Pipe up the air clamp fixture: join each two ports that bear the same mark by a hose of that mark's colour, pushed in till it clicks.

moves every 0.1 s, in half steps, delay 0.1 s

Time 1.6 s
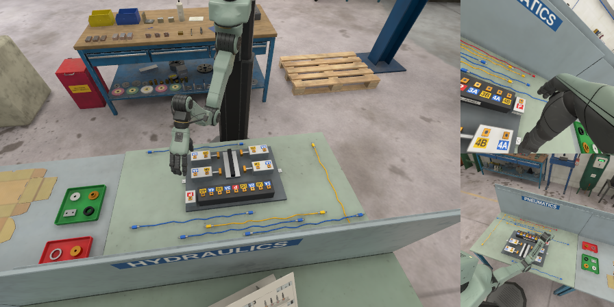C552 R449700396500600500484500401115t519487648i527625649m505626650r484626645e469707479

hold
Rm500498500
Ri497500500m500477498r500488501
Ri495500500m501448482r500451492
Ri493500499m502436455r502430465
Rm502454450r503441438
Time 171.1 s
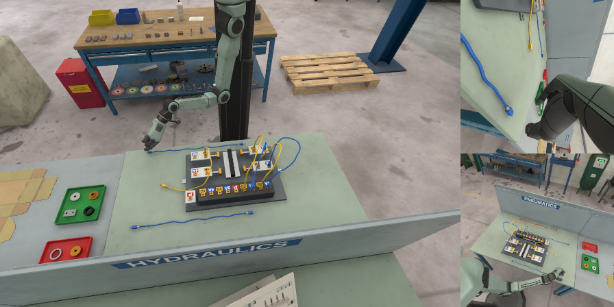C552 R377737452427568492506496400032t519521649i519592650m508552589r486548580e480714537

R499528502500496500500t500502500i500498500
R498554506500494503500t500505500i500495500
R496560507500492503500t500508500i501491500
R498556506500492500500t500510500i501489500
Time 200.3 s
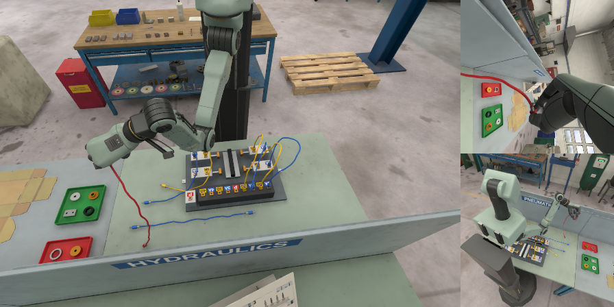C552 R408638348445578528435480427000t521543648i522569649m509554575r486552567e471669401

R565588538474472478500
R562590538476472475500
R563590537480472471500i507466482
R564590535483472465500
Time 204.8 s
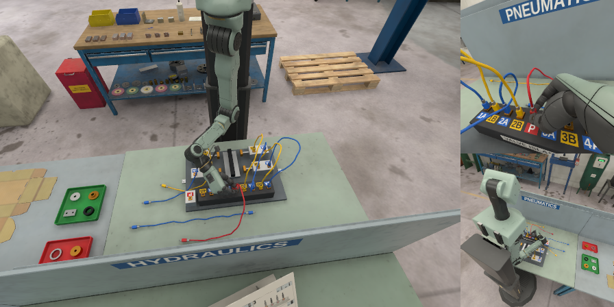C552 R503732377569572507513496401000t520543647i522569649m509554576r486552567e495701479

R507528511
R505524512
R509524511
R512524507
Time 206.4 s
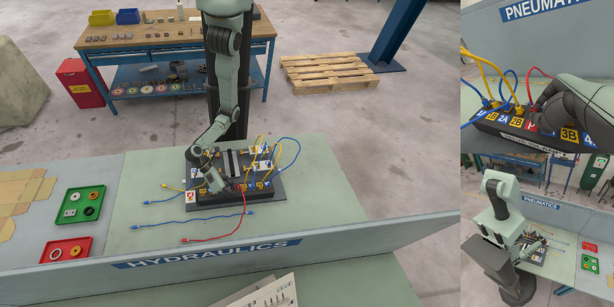C552 R503734377569572507514497401000t522546646i521571650m509554576r486552567e495701479

hold
R500498500t503528487i507466484
Rt503532485i507463482
Rt503529487i507466484
Rt502523490i505473488
R499500502t501508497i502490497
R499502502t500499500i499500500
R497498500i499500500
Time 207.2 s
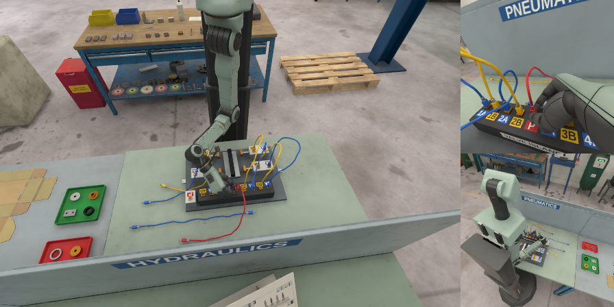C552 R503734377569572507513497401000t522545647i522572650m509554576r486552567e496701479

R493494499i499500500
R486488498t500500499i500500499
R478480498t500497500i500502499
R473470498500500503500t499491501i499506499m500498503r500498503
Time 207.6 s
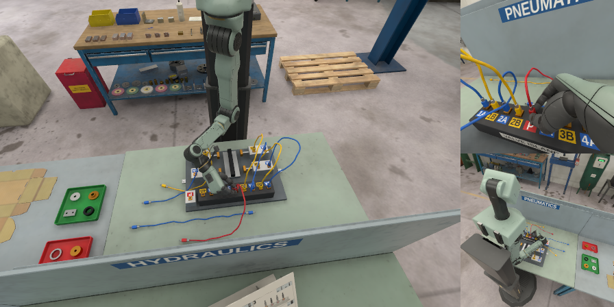C552 R501732377569572507513497401002t522544646i521574650m509554576r486552567e495701477

R469458497499500507500t499487502i499510500m500499504r500498506
R463436495498500514500t499486501i499511500m499499509r500499506
R453418494496500523500t499486501i499511500r500499507
R439416496496500533500t499489501i500508501m499500507r500499506
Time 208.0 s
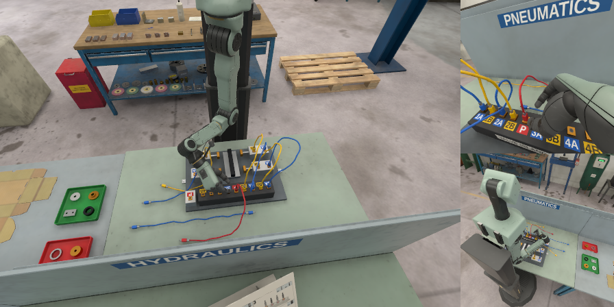C552 R493720376562578506513497401021t521529648i520585650m508553583r487550573e492701472

R423426496495502540500i500505500m500499504r500498505
R406454494495502543500m500500503r500499503
R391482493495500543500m500500502
R387496492495500543500m500500502
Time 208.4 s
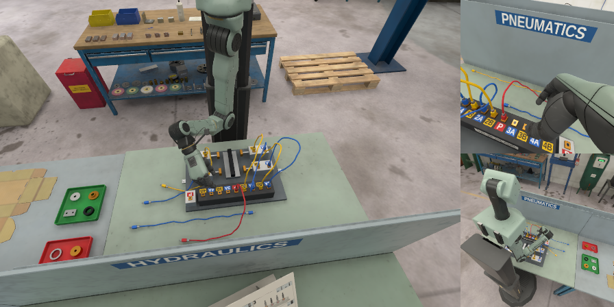C552 R473707375536593501512497401033t520520649i520592650m508552588r487548579e485700463

R387500492495500543500
R389500493494502542500m500500501
R387500492494502542500
R387502492497500541500
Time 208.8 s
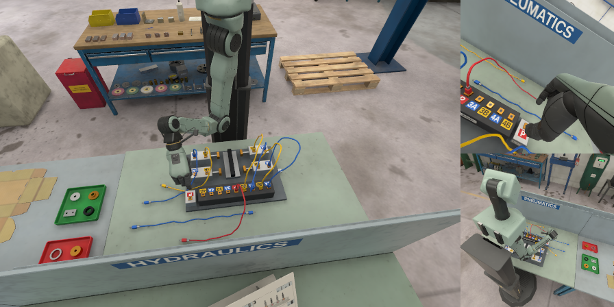C552 R447707373506600497512496401033t520520649i520592650m508552590r487549579e480699459

R386502493497500541500
R386504493494502542500
R387504492494502542500
R389510493495502543500
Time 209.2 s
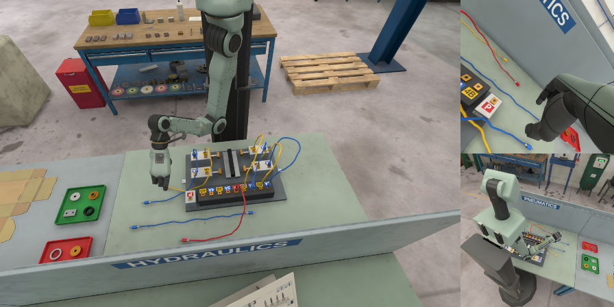C552 R423707372480598494513496401033t520520649i520592650m508552590r487549579e476699456

R394522493495502543500
R421554494495500540500
R450588497495500537500
R469602500495500535500
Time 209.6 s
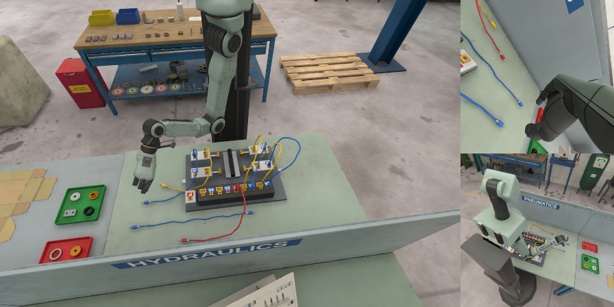C552 R399715370449586491513497401033t520520649i520592650m508552590r487549579e479699460

R477598499495500527500
R484580500497500519500
R492558501498500512500
R497534500
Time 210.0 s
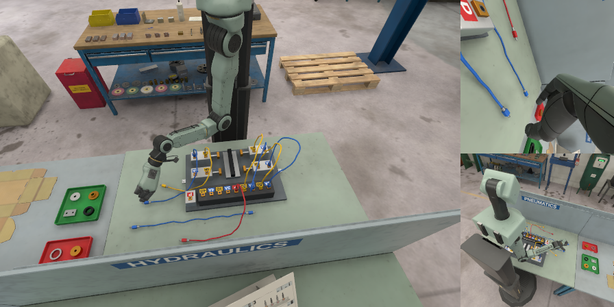C552 R393733370436576489513497401033t520520649i520592650m508552590r487549579e484700465

R502514501
R503504500
hold
hold
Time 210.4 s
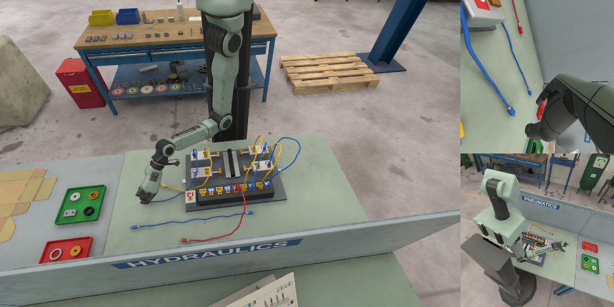C552 R393736370434575488513496401033t520520649i520592650m508552590r487549579e485700465

R499528502t500502500
R499556502500498500500t500505500i500496501
R499562502t500508500i500493501
R497554500500498500500t500510500i500490500
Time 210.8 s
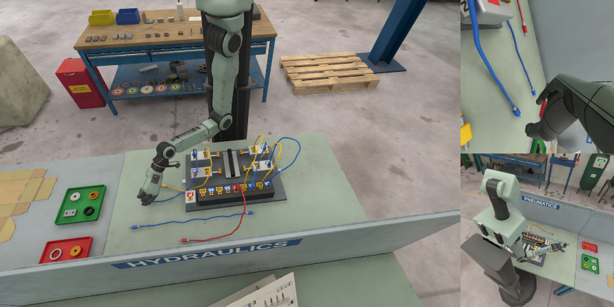C552 R393744370435575488514497401029t520523649i520590650m508552590r487549579e485700465

R500544500t500511500i501489500
R500534500t500511500i501489500
R500522500t500511500i501489500
R500510500t500509500i501493500
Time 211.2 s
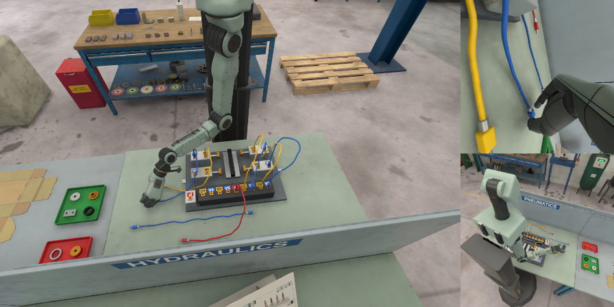C552 R393753370435575488515497401009t520536649i521577651m508552590r487549579e484700465

Rt500504500i500494500
Rt501507498i501491498m500500499
Rt502518493i503480493m500500497r500500497
Rt503523491i504476490m500500496
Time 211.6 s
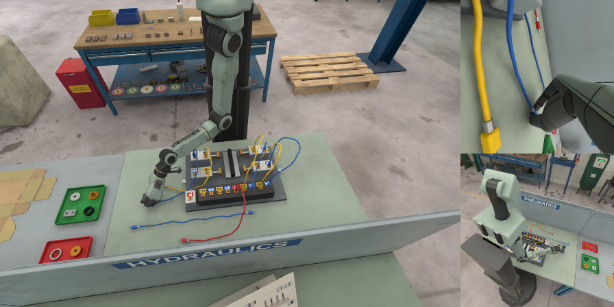C552 R393754370435575488515496401000t519542649i521571651m508552589r487549579e484700465

Rt503519493i504480492m500500496r500500496
Rm500500496r500500497
Rm500500496r500500497
R502504501t503519493i503479492m500500496r500500497
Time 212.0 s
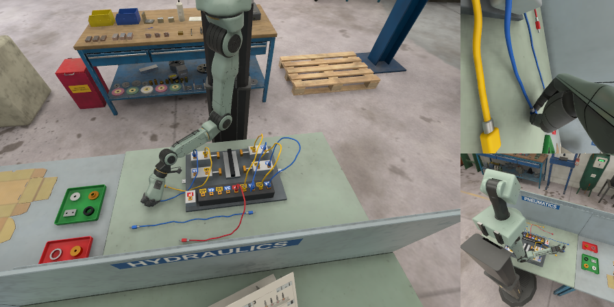C552 R392754370435575487515496401000t519544648i522570650m508552584r487549575e484700465

Rm500500496r500501497
hold
Rt503520493m500500496r500501497
R500492500t504528489i505471487m500501497r500501497
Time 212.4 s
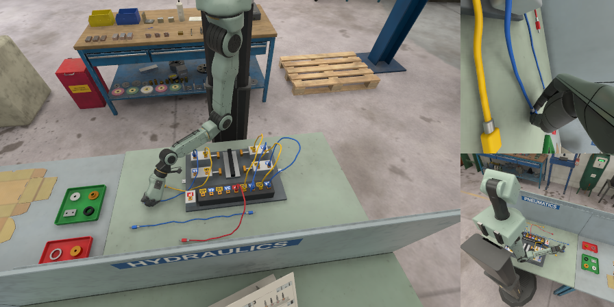C552 R393754370435575487515496401000t519543648i521570650m508553580r487550571e484700465

R500472500500500497500t506536483i508463481
R501442498501500493500t505531487i505468485m500501498r500501498
R507414501503500484500t505524491i503475489m500501497r500501498
R512398502505498478500t505521492i503478491r500501498
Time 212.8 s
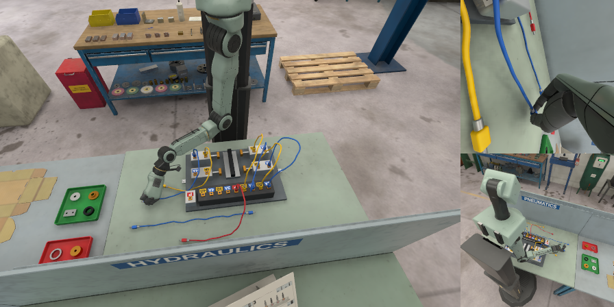C552 R393748370437576487515496401000t518544648i522570650m508554577r487551568e484700465

R516394500506498471500t506525491i504474489m500500499
R523398501507500467500t506529488i505471486m500500501
R540404502508500462500t507532486i507467485
R563420503507500457500t507536483i507464482r500500501
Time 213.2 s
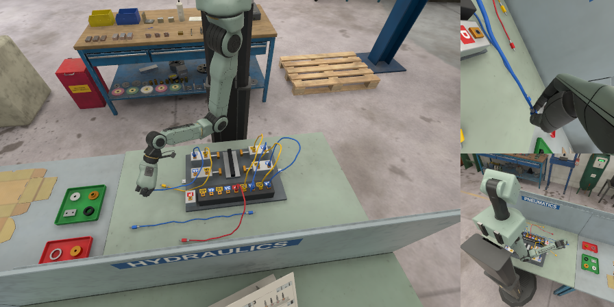C552 R399723370456589490515497401000t518543648i521570650m508554575r487552567e475699458

R589452506507500457500t508538482i508463481
R606484507509500458500
R613498508509498458500
R614500507507498457500
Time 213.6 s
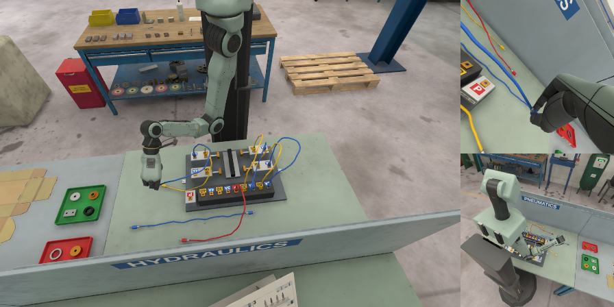C552 R420715372486599496514498401000t518544648i521570650m508554575r486552567e475698456

R613500505509500455500
R613500505507500454500
R613502505507500454500
R613502505508498452500
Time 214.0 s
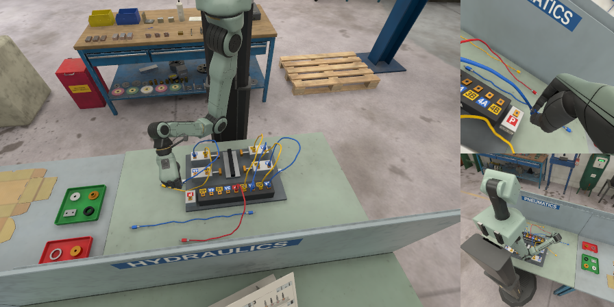C552 R447715374518598501514498401000t518544648i521570650m508554575r486552567e480699459

R613504505508498450500
R612504503508500450500
R614506504507500451500
R610512503506500453500
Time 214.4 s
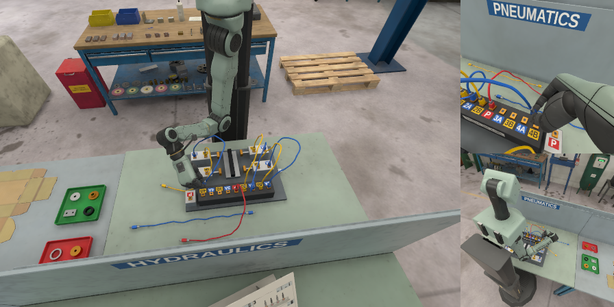C552 R473715375552585507514500401000t518544648i521570650m508554575r486552567e485700464

R596530504507502457500
R576544503507502467500
R541548501503500481500
R513542500
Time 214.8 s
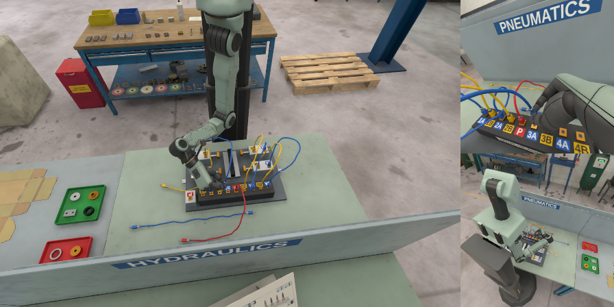C552 R493722376573568511514501401000t518544648i521570650m508554575r486552567e490701470

R502524501500502497500
hold
R500500500t508534485i507466483
Rt507527489i505472488m500500499r500501499
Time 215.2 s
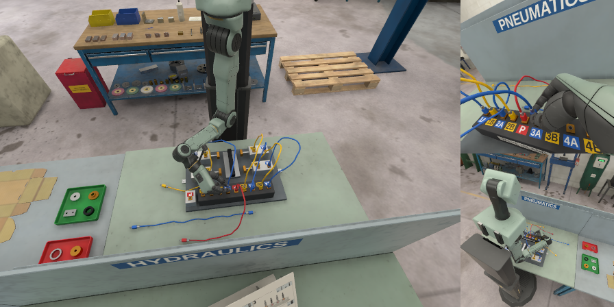C552 R493726376574566511514500401000t518544648i521570650m508554575r486552567e491701470

Rt507520493i504479492m500501498r500501498
R498504499503500500500t506517494i503482493m500500499r500501499
R500510497506500499500
R500512497507500498500t504517494m500499501r500499501
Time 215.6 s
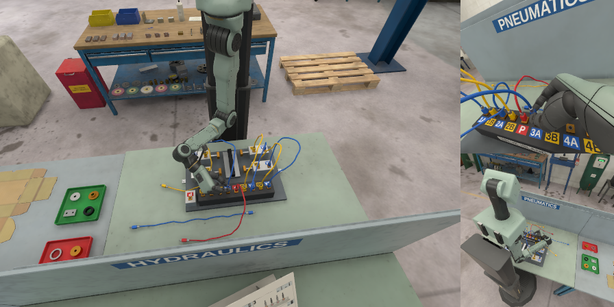C552 R493727376574566511514502401000t520543648i523570650m508555574r486553566e490701470

R498512499507500498500
R498512499506500499500
R500512500
R502514501
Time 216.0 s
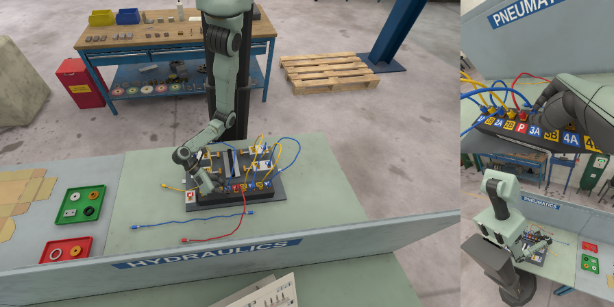C552 R493729375575565514514506401000t520543648i523570650m508554575r486552567e490701469

R502516504
R502514504t504520493i503480492m500500501
R502514504t503523491i503476490
R503512503t503527490i503472488
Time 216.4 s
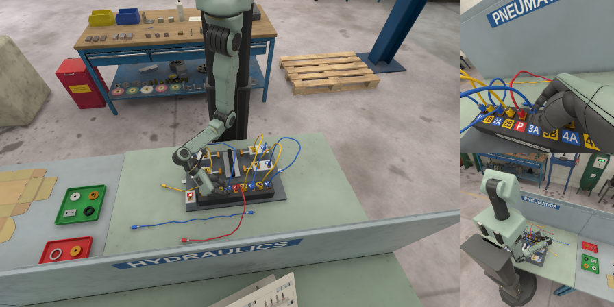C552 R493731375575565514514505401000t522543648i523570650m508554575r486552567e490701469

Rt504530487i505469485
Rt505535484i507465482
Rt505537482i506462480
Ri507463481
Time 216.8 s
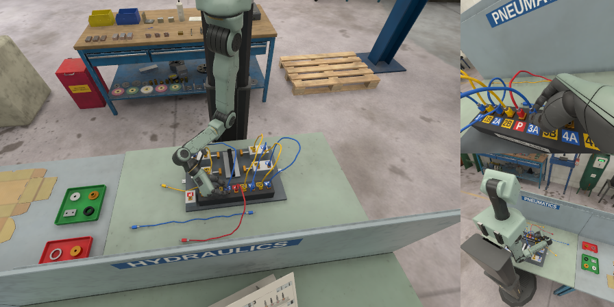C552 R493731375575565514514505401000t521543648i522569650m508554576r486552567e490701469

hold
hold
R502516507
R504524511
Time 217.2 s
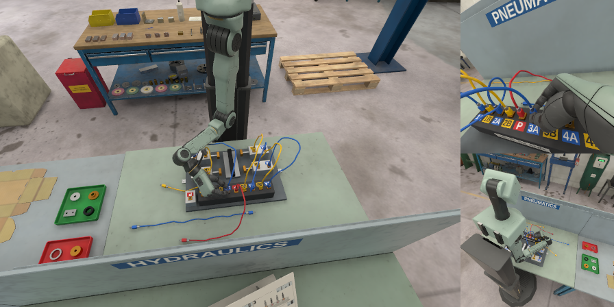C552 R493731375575565514514505401000t521544648i522570650m508554576r486552567e490701469

R505526512
R507528516t503537482i507462480
R510528513
R512526510
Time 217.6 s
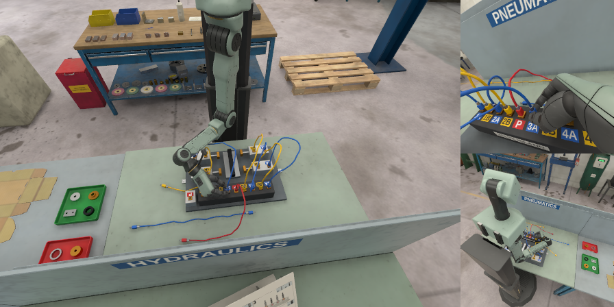C552 R492733376575565512513504401000t522545647i522571650m508554576r486552567e490701470

R512522507
R508522506
R505524509
R504524511
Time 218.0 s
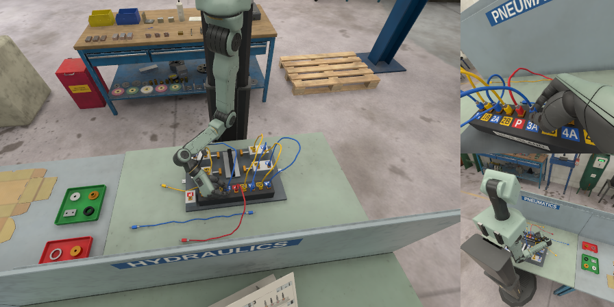C552 R493734376575565513514504401000t522545647i522571650m508554576r486552567e490701469

R505524512
R508524512
hold
hold
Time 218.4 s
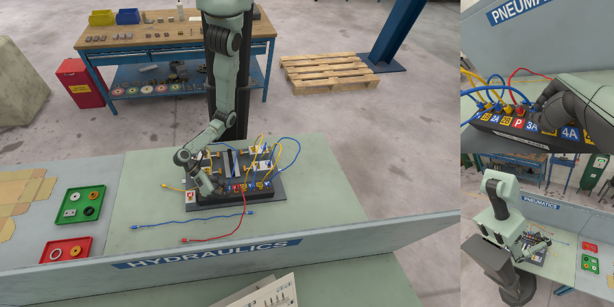C552 R493734376575565513514504401000t523546647i522571650m508554576r486552567e490701470

R506512505
R501502498
R501498498
R500498500
